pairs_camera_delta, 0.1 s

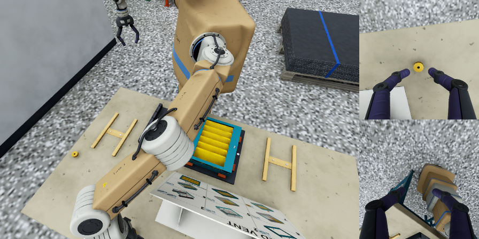R -293 -458 1048, 3 65 76, 91 -33 24, 55, tips 0 -36 146, 0 36 147. L -162 376 585, 0 57 82, -90 -35 24, 38, tips 0 27 146, 0 -27 146. Base. Camera 740, -1 -57 -82

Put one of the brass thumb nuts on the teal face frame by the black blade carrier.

R: position x=+0 y=+0 z=+0 rotation rx=-0.1 ry=+0.0 rz=+0.0 grip=-1 thumb thumb_x=+0 thumb_y=+0 thumb_z=+0 index index_x=+0 index_y=+0 index_z=+0 | L: position x=+1 y=+9 z=+13 rotation rx=+0.1 ry=-0.8 rz=-1.3 grip=+1 thumb thumb_x=+0 thumb_y=+0 thumb_z=+0 index index_x=+0 index_y=+0 index_z=+0 | base forward=+0 left=+0 turn_left=+0.0
